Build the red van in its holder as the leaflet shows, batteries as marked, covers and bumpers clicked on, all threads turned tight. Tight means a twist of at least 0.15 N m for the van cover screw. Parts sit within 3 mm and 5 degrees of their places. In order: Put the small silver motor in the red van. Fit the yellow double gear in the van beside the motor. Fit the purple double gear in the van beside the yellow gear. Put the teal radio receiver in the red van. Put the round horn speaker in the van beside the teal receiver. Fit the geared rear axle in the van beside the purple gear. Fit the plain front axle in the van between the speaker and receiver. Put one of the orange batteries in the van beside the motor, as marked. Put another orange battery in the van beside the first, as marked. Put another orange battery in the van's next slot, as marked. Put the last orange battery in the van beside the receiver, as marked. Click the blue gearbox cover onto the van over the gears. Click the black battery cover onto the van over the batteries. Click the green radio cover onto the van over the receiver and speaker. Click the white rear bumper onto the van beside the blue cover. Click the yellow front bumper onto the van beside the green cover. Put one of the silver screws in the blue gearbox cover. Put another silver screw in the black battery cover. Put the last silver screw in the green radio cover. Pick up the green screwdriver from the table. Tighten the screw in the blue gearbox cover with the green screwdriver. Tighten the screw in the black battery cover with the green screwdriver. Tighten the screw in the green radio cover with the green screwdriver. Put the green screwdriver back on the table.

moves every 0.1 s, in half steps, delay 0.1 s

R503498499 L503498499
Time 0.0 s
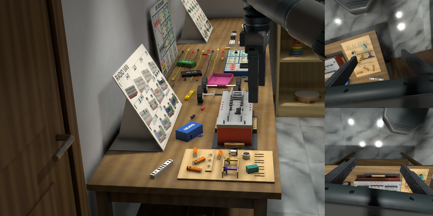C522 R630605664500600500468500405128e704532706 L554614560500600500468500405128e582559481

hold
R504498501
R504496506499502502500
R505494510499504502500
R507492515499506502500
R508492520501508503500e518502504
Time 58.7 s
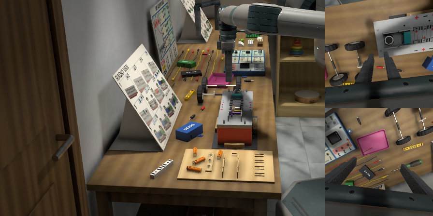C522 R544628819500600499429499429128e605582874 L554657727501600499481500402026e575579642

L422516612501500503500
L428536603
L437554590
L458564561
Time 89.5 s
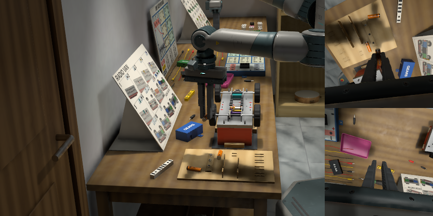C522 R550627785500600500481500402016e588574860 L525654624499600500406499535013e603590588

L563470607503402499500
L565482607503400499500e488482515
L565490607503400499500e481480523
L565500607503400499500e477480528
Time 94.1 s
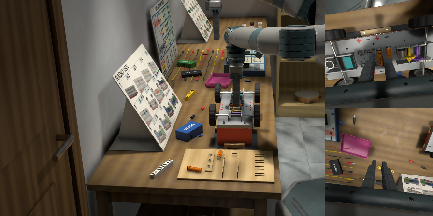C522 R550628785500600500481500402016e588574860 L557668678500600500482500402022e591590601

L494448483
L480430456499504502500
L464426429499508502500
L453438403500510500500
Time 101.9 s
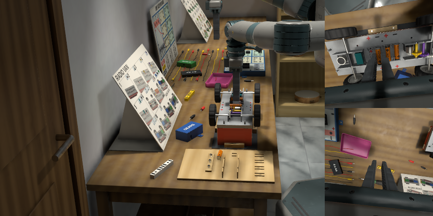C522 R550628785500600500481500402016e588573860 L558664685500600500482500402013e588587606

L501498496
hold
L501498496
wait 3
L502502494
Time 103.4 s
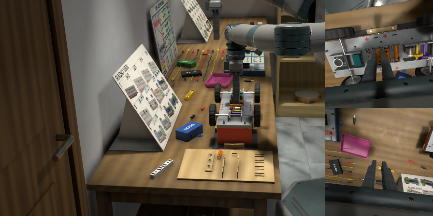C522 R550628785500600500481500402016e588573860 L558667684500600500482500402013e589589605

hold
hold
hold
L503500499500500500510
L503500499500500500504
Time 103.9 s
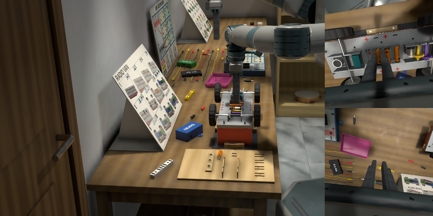C522 R550628785500600500481500402016e588573860 L558669684500600500482500402013e588590605

L501488496500502500500
L500466494500504500500
L493444474500518500500
L483434442500540500500
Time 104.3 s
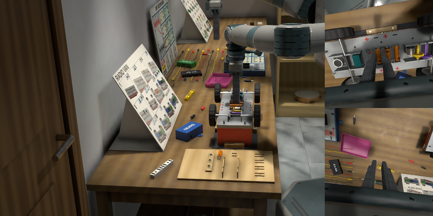C522 R550628785500600500481500402016e588573860 L558667684500600500481500402017e589589605

L470438408500562500500
L465450387500576500503
L461464375500584500508e552498440
L460476372500586500500e550500446
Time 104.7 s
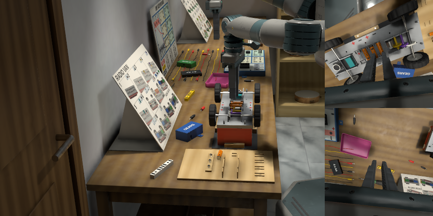C522 R550628785500600500481500402016e588573860 L554658674500600500457500410017e595585597

L458484371500588500505
L458492371499588502500
L461502370499590502500
L461512370497590501500
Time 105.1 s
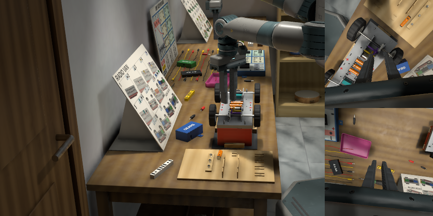C522 R550628785500600500481500402016e588574860 L545653649501600501415501447030e604586587

L461526375497588501500
L462542379497584501500e520528480
L466562396499572502503e517534483
L474584416499558502500e508542490
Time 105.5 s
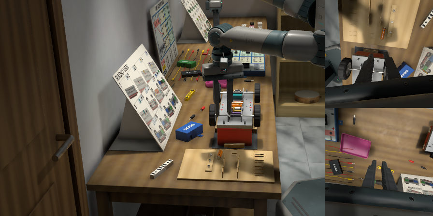C522 R550628785500600500481500402016e588573860 L538657628501600501400501497030e610591582

L482590446499538504500
L491584471499522504500
L497558490
L501530498499502502500
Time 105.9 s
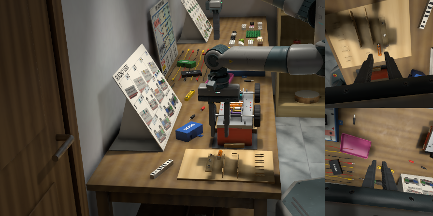C522 R550628784500600500481500402016e588574860 L534672616500600501403500524033e611598580

hold
hold
hold
hold
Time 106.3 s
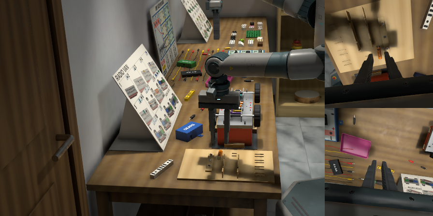C522 R550628785500600500481500402016e588573860 L534676616500600500403500525033e611600580

hold
L501498503
L503498503
hold
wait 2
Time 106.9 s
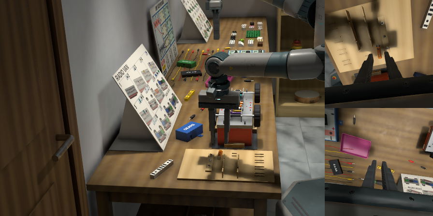C522 R550628785500600500481500402016e588573860 L534676616500600500403500525033e611600580

L506510519498500499489
L508524535498502499487
L508538537
L505540525
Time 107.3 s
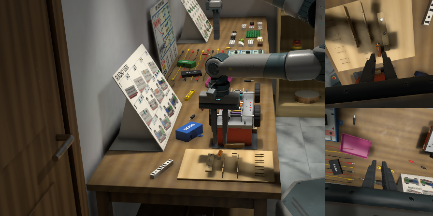C522 R550628785500600500481500402016e588573860 L534678619500600499403500525020e610601580

L504528512
hold
hold
hold
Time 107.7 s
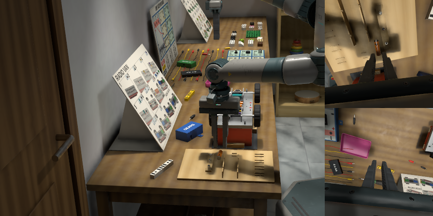C522 R550628784500600500481500402016e588573860 L535683622500600499403500526020e609604581

L503500499
L503504499
L504506500502498501500
L504508500
L504510501
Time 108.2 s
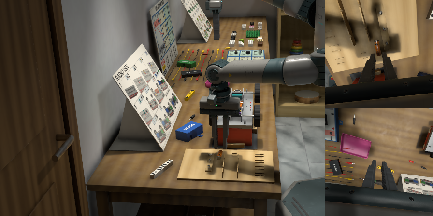C522 R550628785500600500481500402016e588573860 L535684622500600500403500525020e609604581

L502510501
L502510501
L500510500
L502510501e494500504
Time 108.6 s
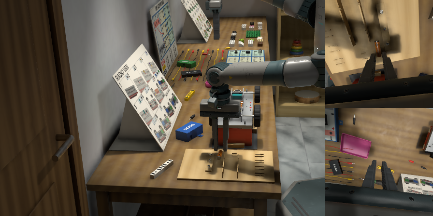C522 R550628785500600500481500402016e588573860 L535686622500600500403500525020e610605581

L502512501
L502510501
hold
hold
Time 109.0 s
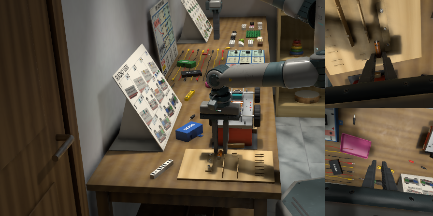C522 R550628785500600500481500402016e588574860 L535688622500600500403500525020e609606581

hold
hold
L503498499500500500480
hold
hold
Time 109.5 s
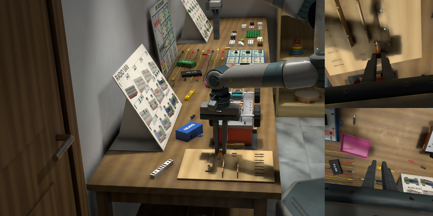C522 R550628785500600500481500402016e588574860 L535688622500600500403500525013e609606581

hold
L504496500
L509492499
L511494498
L514498497
L514504497
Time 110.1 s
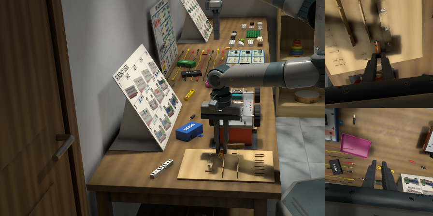C522 R550628785500600500481500402016e588574860 L536688621500600500403500525013e610605581

hold
L504500500500500500510
L503498499500500500507
hold
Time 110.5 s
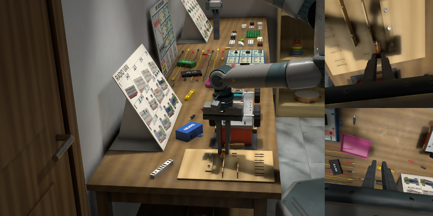C522 R550628785500600500481500402016e588574860 L537688621500600500403500525019e611606580

L502498501
hold
hold
L498498489
L496498475500502500500
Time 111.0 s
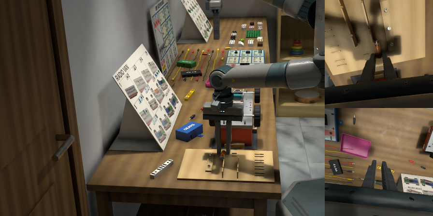C522 R550628785500600500481500402016e588574860 L537688621500600500403500525020e611606580

L495498468
L494498470498502499500
L496498482
hold
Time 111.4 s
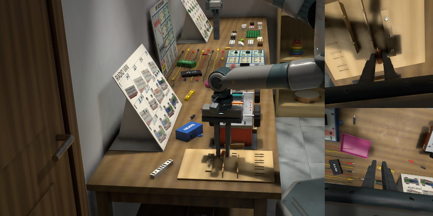C522 R550628784500600500481500402016e588574860 L536688616500600500403500526020e612606579

hold
hold
L502498501500500500480
hold
hold
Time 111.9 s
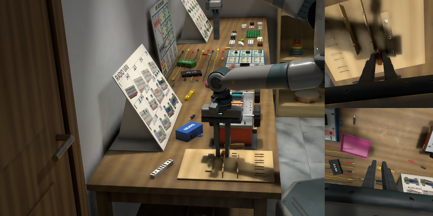C522 R550628785500600500481500402016e588574860 L536688616500600499404501526013e612606579

hold
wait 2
L502472501
L503442503500496500500
L506406517500488500500
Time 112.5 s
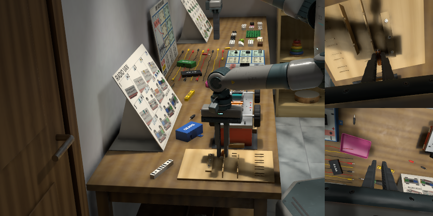C522 R550628784500600500481500402016e588574860 L536688616501600499404501526013e612606580

L513390535500478500500e497446503
L519386558500466500500
L525392577500452500500
L530408597501440498500
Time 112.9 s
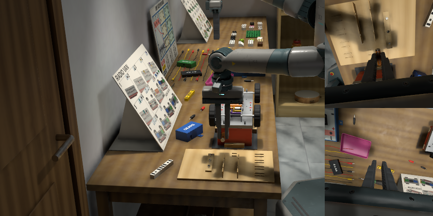C522 R550627784500600500481500402016e588573860 L537671621500600500401500515013e612597579

L534422609501432498500
L535438618503426499500e463460535
L538450623503422499500
L540464628503420499500
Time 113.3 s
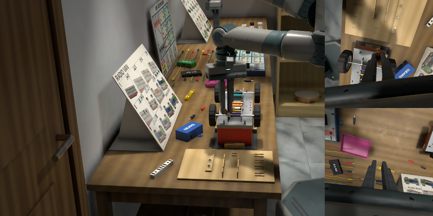C522 R550628785500600500481500402016e588573860 L543657638500600499403500477013e608590583

L541474630500418500500
L541484630500418500500e445474561
L541492630500416500500e446472565
L541502630503416499500
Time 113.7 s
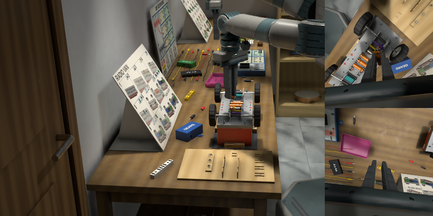C522 R550628785500600500481500402016e588573860 L549652660500600499425499434013e600584592

L542516629503418499500
L538534616503424499500
L531552599502436501500
L521560563502458501500
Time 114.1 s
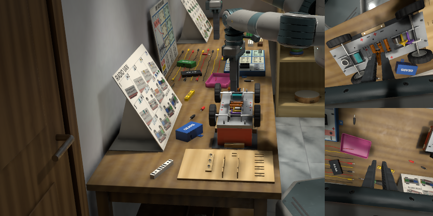C522 R550628785500600500481500402016e588574860 L556654682500600499464499407013e590581605

L512556530
L506538507
hold
hold
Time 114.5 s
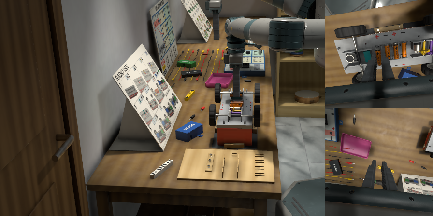C522 R550628785500600500481500402016e588574860 L559663691500600500482500402013e586586611

hold
hold
hold
L501498498
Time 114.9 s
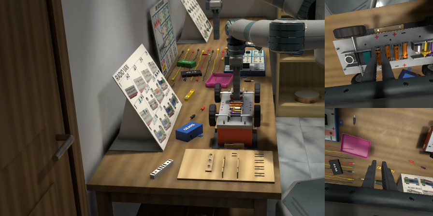C522 R550628785500600500481500402016e588574860 L559664691500600500482500402013e586587610

L501498496
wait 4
L503500497
L503504497
L503508497
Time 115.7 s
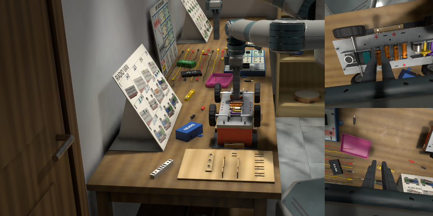C522 R550628785500600500481500402016e588574860 L559664690500600500481500402013e586587610

L503510497
L503510499
L503508499
L503508499
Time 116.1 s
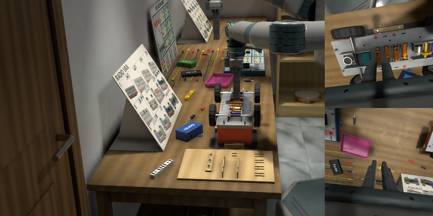C522 R550628785500600500481500402016e588574860 L559666690500600500482500402013e586588610

L503508499
L503510499
L503510499e499500502
Le499498502
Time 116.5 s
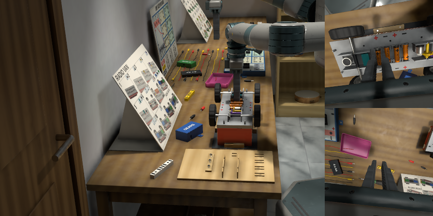C522 R550628785500600500481500402016e588574860 L559668690500600500481500402013e586589610

hold
hold
hold
L501500498500498500510
L501500498500498500504
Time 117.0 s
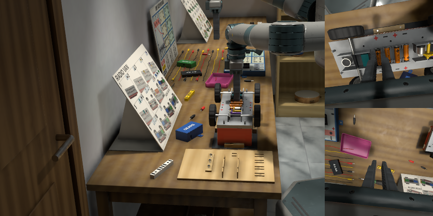C522 R550628785500600500481500402016e588574860 L559668690500600500482500402013e586588610

L501496498
L499476497500498500500
L490452492500492500505
L460434476500474500500
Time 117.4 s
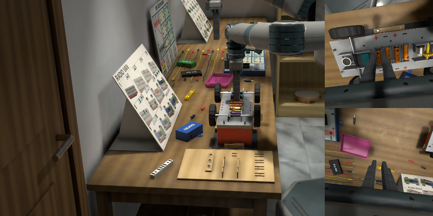C522 R550628785500600500481500402016e588574860 L559667690500600500483500401017e586588610

L427432460500454500525
L400444448500436500500
L384460438499426502527
L379480436499420502500e493494512
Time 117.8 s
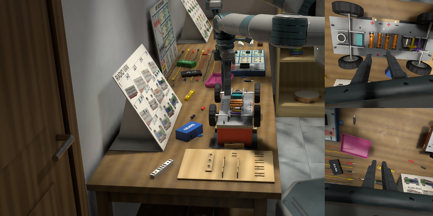C522 R550628785500600500481500402016e588574860 L546656684501600500511500401058e587583609

L378494433499420502507e485502522
L377512435499420502500e480512531
L383532437499424502500e473528539
L399562445499434502500e473544537
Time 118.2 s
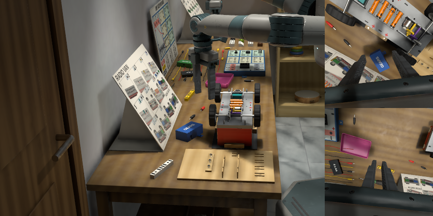C522 R550628785500600500481500402016e588573860 L524656673501600500555500417076e585583612

L420582456499448504500e475552533
L452586474499468504500
L477574487499484504500
L495548496
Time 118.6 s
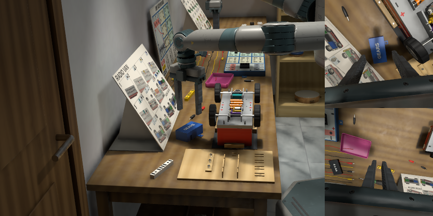C522 R550628785500600500481500402016e588573860 L511669666501600500577499436076e581590618

hold
hold
hold
L502518501
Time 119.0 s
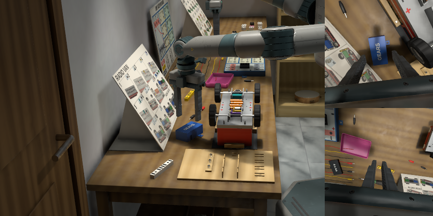C522 R550628785500600500481500402016e588573860 L511673666500600500578500437076e581594618

L504538501
L504558501
L504564501
L504558500
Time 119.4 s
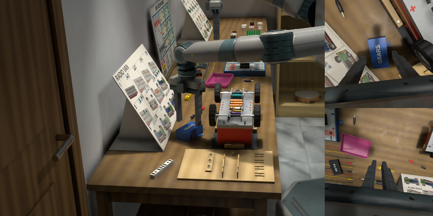C522 R550628785500600500481500402016e588573860 L511680666500600500577500437076e580597619

L503546499
L503526499
hold
L503502499
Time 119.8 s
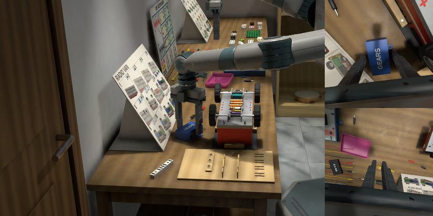C522 R550628785500600500481500402016e588573860 L511687667500600500577500437076e580602619

hold
L503498499500500500460
L503498499500500500460
L503498499500500500460
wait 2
L503498499500500500460
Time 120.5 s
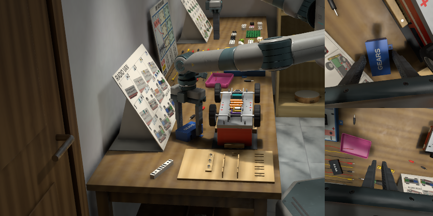C522 R550628785500600500481500402016e588573860 L511688667500600500577500437074e580603619

L503498499500500500490
L503498499500500500490
L503498499500500500490
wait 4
L503472499e497484501
L503444499e503466499
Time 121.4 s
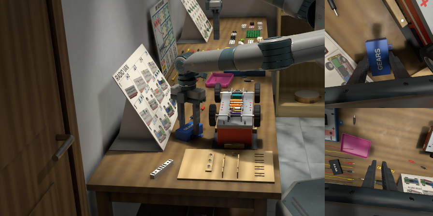C522 R550628785500600500481500402016e588573860 L511688667500600500577500437053e580603619

L505408498e504450495
L512390496500496500500e507438492
L519378494500494500500
L527374491500492500500
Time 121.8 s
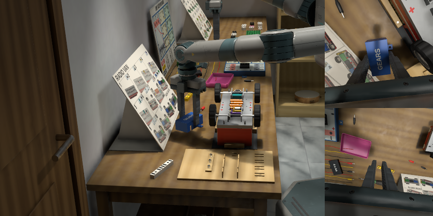C522 R550628785500600500481500402016e588573860 L511678667500600500578500437053e581595618

L538376489501488498500
L551382485501484498500
L569396481501476498500e540438455
L586412474500470500500e551440442
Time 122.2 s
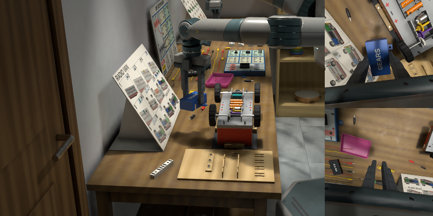C522 R550628785500600500481500402016e588574860 L517654665500600500582500443053e585583613

L605440471501466498500
L617468467501462498500
L619502465501460498500
L615530466501460498500
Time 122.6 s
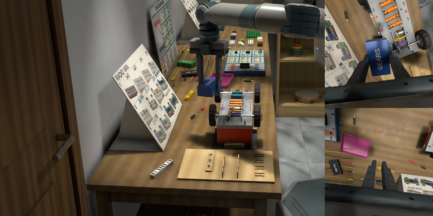C522 R550628785500600500481500402016e588574860 L533643660499600500591501459053e595574601

L598558472501466498500
L576576479501474496500e534532455
L547576490
L523562496501494498500
